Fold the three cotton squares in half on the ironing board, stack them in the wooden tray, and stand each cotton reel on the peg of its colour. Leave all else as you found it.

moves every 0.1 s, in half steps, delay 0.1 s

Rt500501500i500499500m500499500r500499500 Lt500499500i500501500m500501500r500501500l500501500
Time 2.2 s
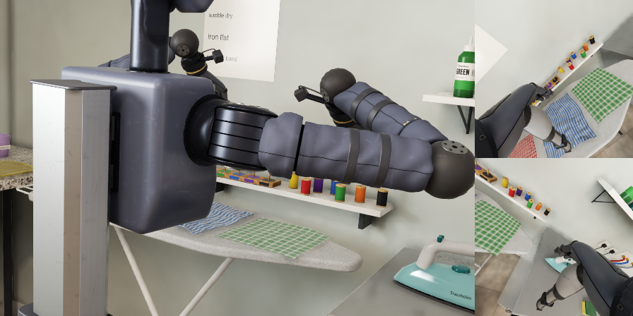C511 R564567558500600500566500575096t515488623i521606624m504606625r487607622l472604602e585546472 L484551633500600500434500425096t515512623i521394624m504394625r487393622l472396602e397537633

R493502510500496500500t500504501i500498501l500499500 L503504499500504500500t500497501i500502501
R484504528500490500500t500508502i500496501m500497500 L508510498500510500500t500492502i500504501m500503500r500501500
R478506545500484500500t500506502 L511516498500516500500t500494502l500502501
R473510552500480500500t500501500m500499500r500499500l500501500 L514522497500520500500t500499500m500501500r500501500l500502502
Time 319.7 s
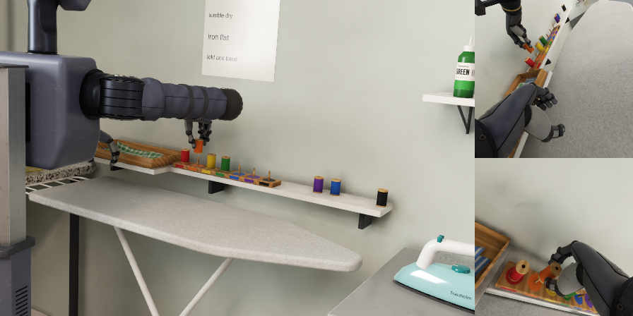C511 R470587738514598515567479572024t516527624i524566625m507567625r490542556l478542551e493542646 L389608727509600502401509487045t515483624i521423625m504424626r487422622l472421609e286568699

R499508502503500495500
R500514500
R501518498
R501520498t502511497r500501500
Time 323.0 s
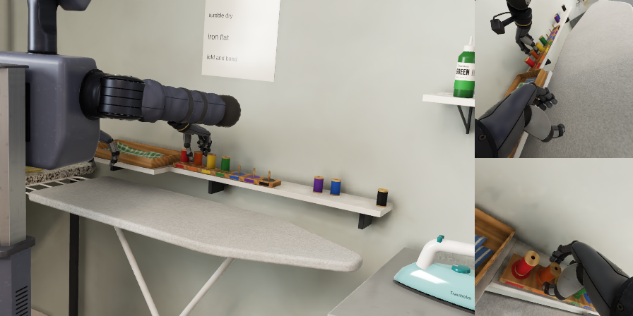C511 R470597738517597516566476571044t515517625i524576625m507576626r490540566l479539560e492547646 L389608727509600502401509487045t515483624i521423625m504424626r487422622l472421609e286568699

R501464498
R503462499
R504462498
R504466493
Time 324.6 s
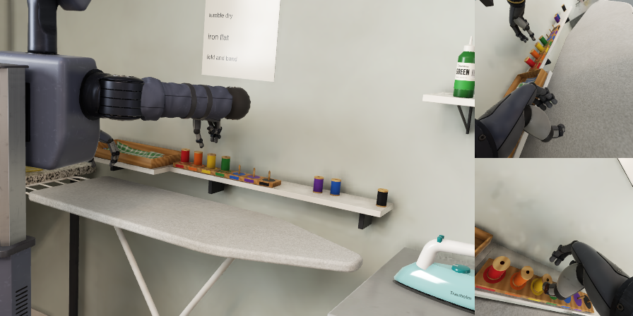C511 R479584732519597516567475570044t515517625i524576625m507576626r490540566l479539560e498540639 L389608727509600502401509488045t515483624i521423625m504424626r487422622l472421609e286568699

R550498471500506500500
R554498468501506498500
R560498467501506498500
R562500464500506500500
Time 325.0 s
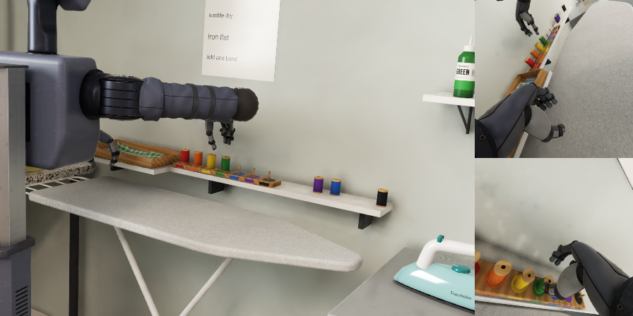C511 R491583725520597516570475566044t515517625i524576625m507576626r490540566l479539560e503540631 L389608727509600502401509487045t515483624i521423625m504424626r487422622l472421609e286568699

R562500464502506501500
R564500463503506499500
R566500464501504498500
R566500464500504500500
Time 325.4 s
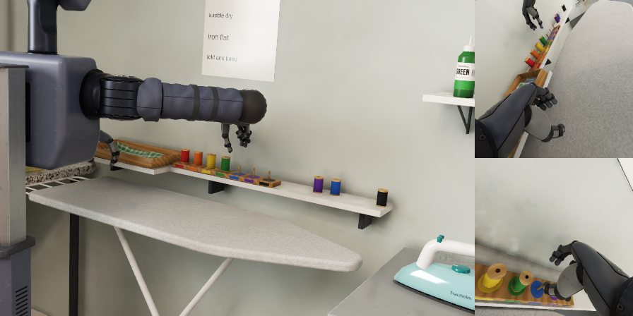C511 R505583717521596516573474563044t515517625i524576625m507576626r490540566l479539560e508540620 L389608727509600502401509487045t515483624i521423625m504424626r487422622l472421609e286568699

R566500464500506500500
R566500464501506498500
R566500464501506498500
R566498464502504501500
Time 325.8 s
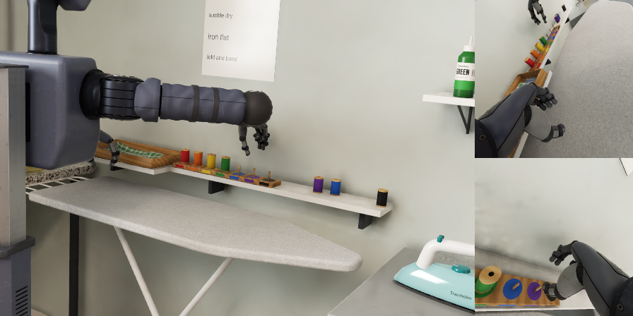C511 R522584708522596516576473560044t515517625i524576625m507576626r490540566l479539560e512540606 L389608727509600502401509487045t515483624i521423625m504424626r487422622l472421609e286568699

R565498466502504501500
R565500466501504498500
R564500468
R561498468500504500500
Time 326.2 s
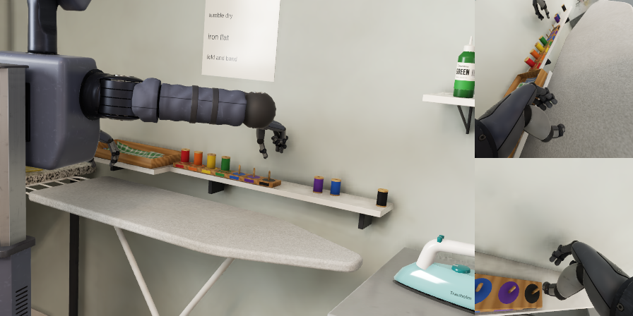C511 R534584701522596516577473558044t515517625i524576625m507576626r490540566l479539560e513540599 L389608727509600502401509487045t515483624i521423625m504424626r487422622l472421609e286568699

R558498469
R557500470
R556500472501502498500
R553500473e501492479
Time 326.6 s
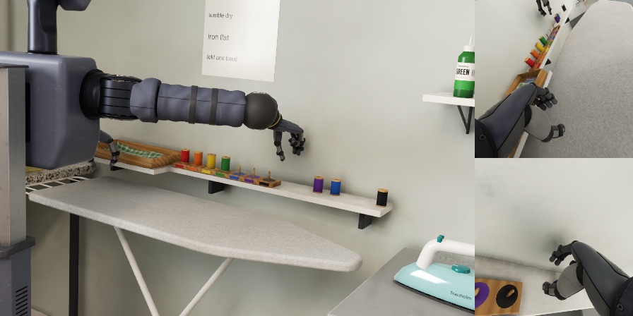C511 R547583695522596516578473556044t515517625i524576625m507576626r490540566l479539560e513540593 L389608727509600502401509487045t515483624i521423625m504424626r487422622l472421609e286568699

R551500476
R547498478
R543502478
R542508480
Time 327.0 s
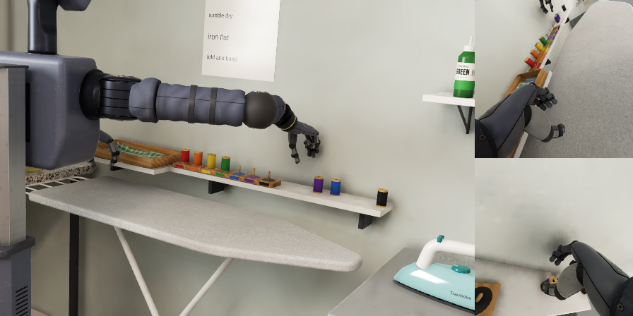C511 R558583689523596516578472556044t515517625i524576625m507576626r490540566l479539560e513539589 L389608727509600502401509487045t515483624i521423625m504424626r487422622l472421609e286568699

R538518482
R534526484
R528530487
R524528489
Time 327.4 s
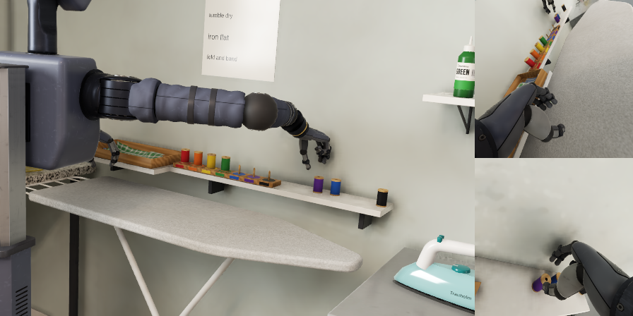C511 R567589685523596516578472556044t515517625i524576625m507576626r490540566l479539560e513540587 L389608727509600502401509487045t515483624i521423625m504424626r487422622l472421609e286568699

R517520492
R507508497
hold
hold
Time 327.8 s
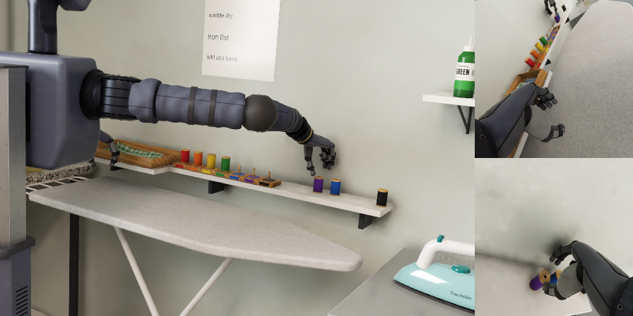C511 R569591684523596516578472556044t515517625i524576625m507576626r490540566l479539560e513540587 L389608727509600502401509487045t515483624i521423626m504424626r487422622l472421609e286568699

R500500500
hold
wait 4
R498510499
R498522499
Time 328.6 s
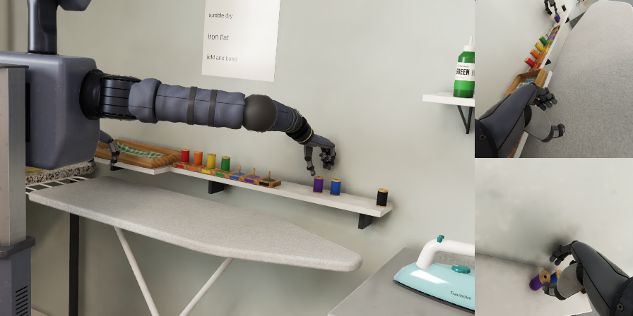C511 R569592684523596516578472556044t515517625i524576625m507576626r490540566l479539560e513541587 L389608727509600502401509487045t515483624i521423625m504424626r487422622l472421609e286568699

R500532500
R500534500
R499534502
R499526502
